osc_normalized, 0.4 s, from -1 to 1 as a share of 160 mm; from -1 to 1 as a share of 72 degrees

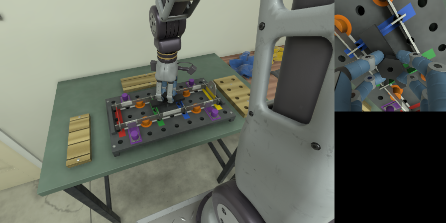R 716 10 70, 0 0 -100, -84 54 -1, 18, tips 19 -17 145, 18 17 145, -18 16 146, -18 -14 145. Camera 300 163 461, 64 -23 -73, -34 -94 0

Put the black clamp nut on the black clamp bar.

[-0.001, 0.001, -0.002, 0.006, 0.001, -0.679, 0.96, 0.000, 0.000, 0.000, 0.000, 0.000, 0.000, 0.000, 0.000, 0.000, 0.000, 0.000, 0.000]
